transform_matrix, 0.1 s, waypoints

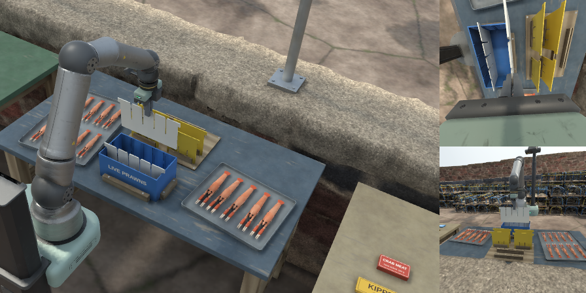R 536 0 284, 4 0 -100, 100 0 4, 2. Base. Camera -639 -761 1401, 69 27 -67, 45 -88 11
matrix: -0.002 0.999 0.038 0.536 1.000 0.001 0.002 0.000 0.002 0.038 -0.999 0.284; gripper: 0.002
base: 0.000 0.000 0.000

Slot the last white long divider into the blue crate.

matrix: 0.001 1.000 0.013 0.488 1.000 -0.001 -0.003 -0.001 -0.003 0.013 -1.000 0.264; gripper: 0.000
